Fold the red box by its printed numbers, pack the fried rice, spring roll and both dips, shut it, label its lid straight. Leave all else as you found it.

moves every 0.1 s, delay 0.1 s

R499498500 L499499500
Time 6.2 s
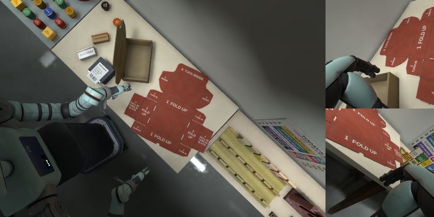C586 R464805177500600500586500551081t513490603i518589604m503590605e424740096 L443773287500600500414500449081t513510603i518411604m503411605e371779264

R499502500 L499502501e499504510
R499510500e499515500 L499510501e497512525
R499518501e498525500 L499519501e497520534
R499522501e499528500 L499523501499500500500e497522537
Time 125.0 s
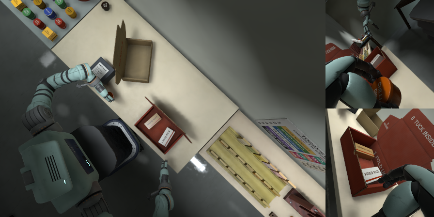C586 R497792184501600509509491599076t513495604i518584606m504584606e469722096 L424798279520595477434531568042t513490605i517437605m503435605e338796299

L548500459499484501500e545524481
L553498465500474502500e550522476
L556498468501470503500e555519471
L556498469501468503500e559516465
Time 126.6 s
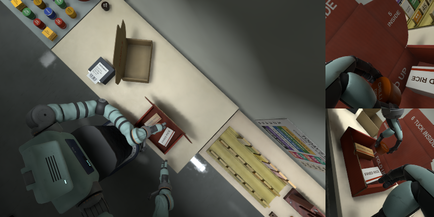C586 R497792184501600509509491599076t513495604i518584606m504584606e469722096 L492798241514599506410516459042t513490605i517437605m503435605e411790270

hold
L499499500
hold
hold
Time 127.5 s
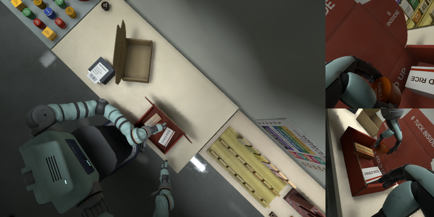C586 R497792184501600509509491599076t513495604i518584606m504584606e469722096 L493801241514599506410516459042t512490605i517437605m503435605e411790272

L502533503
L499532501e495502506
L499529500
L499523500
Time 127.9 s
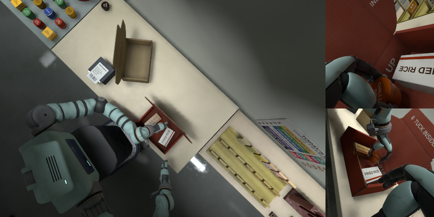C586 R497792184501600509509491599076t513495604i518584606m504584606e470722096 L495816242514599506410516459042t512490605i517437605m503435605e408791274

L498517500500500500500
L498510501
Lt501488499
hold
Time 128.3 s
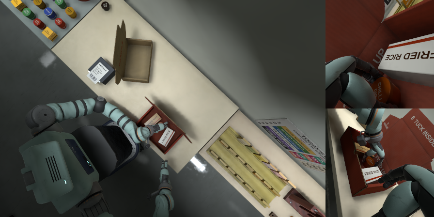C586 R497792184501600509509491599076t513495604i518584606m504584606e470722096 L495823242514599507410516459042t512490605i517437605m503435605e407792274

hold
L499499500t501491499i500505499m500503499
L499498500t500497500i500502500m500501500
Lt500501500i500499500m500499500
L499495500t500501500i500499500m500499500
L499481500t500502500i500498500m500498500
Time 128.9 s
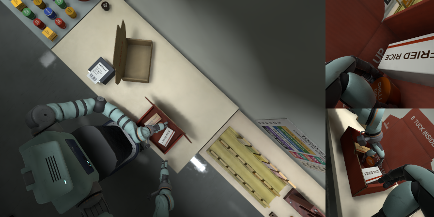C586 R497792184501600509509491599076t513495604i518584606m504584606e470722096 L495823242514599506410515459045t512492605i518435605m503434605e407792274

L499465500t500502500i500498500m500498500e507494500
L498459500t500505500i500493500m500494500e509492499
L497459500500501500500t500510500i500487500m500489500
L487462502500504501500t501508500i500488500m500489500e503497501
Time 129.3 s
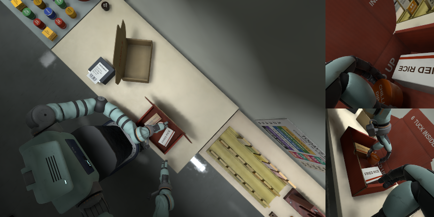C586 R497792184501600509509491599076t513495604i518584606m504584606e470722096 L495808242514599506410516459053t512495605i518431605m503430605e410790273

L475466504500508503500t501504500e499495516
L462475505500512504500m501497500e493491533
L453483506499515505500e487489543
L449488506499517507500e482494537
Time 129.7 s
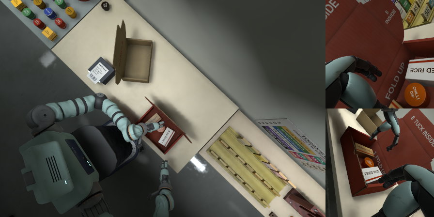C586 R497792184501600509509491599076t513495604i518584606m504584606e470722096 L482796243511599504405512473068t513501605i518421605m503421605e407787286

L449489506499517507500e479500527
L450489506499517507500
L453489505499516507500
L470493503499510505500
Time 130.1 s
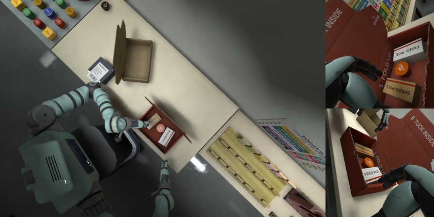C586 R497792184501600509509491599076t513495604i518584606m504584606e469722096 L461791246503600501400503498068t513501605i518421605m504421605e397787297

hold
hold
L499499500
B500501500
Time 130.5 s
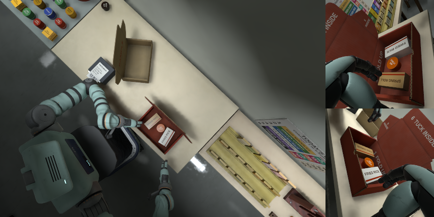C586 R497792184501600509509491599076t513495604i518584606m504584606e469722096 L456790246500600500400500504068t513501605i518421605m504421605e396787298

B499507499
L498499501 B496518498
B493531496
B490542494
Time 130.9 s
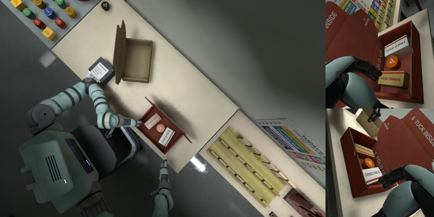C586 R495793186501600510510490599076t513495604i518584606m504584606e463722101 L453791249499600501400499504068t513501605i518421605m504421605e391787304

B489551493
B488557493
B487560492
B486559492
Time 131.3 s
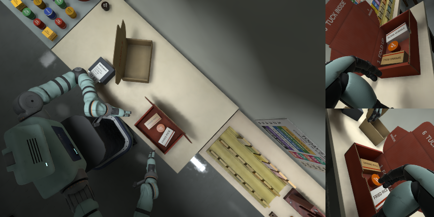C586 R476792201501600509512491599076t513495604i518584606m504584606e443722116 L436790265500600500400500506068t513501605i518421605m504421605e375787320

B487556493
B489550493
B491541494
B494530496
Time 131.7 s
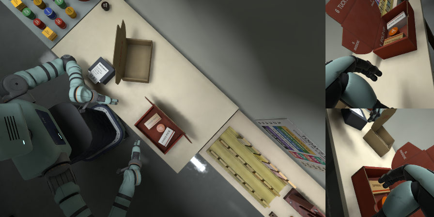C586 R458792216502600509514491599076t513495604i518584606m504584606e425722130 L419790280500600500400500509068t513501605i518421605m504421605e362787336

B496517498
hold
hold
hold
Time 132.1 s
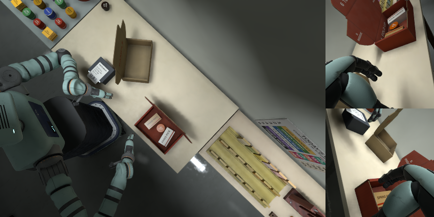C586 R454792220502600509515491599076t513495604i518584606m504584606e421722132 L415790284500600500400500509068t513501605i518421605m504421605e359787339

hold
hold
L488504526502512505500
L480510548504524510500e462498530
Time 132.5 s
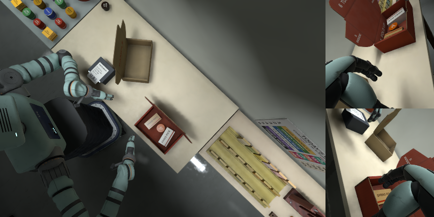C586 R454792219502600509515491598076t513495604i518584606m504584606e421722133 L415791285499600501401499512068t513501605i518421605m504421605e356786342

L477512555505528511500e458497529
L477511556505528510500e462493525
L480510557505522509500e466492521
L483509559505515507500e469492516
